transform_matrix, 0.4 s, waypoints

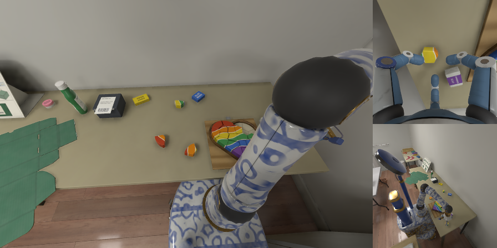R 275 -322 59, 0 1 -100, 58 81 0, 48, tips 0 -32 132, 28 16 133, -28 16 133. Base. Camera 13 146 535, 59 -4 -81, -6 -100 0
matrix: -0.814 0.581 0.000 0.275 0.581 0.814 0.006 -0.322 0.003 0.005 -1.000 0.059; gripper: 0.048; thumb: 0.000 -0.032 0.132; index: 0.028 0.016 0.133; middle: -0.028 0.016 0.133
base: 0.000 0.000 0.000

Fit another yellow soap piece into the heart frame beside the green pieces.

matrix: -0.820 0.572 -0.001 0.271 0.572 0.820 -0.009 -0.339 -0.004 -0.007 -1.000 0.054; index: 0.027 0.016 0.133; middle: -0.028 0.016 0.132
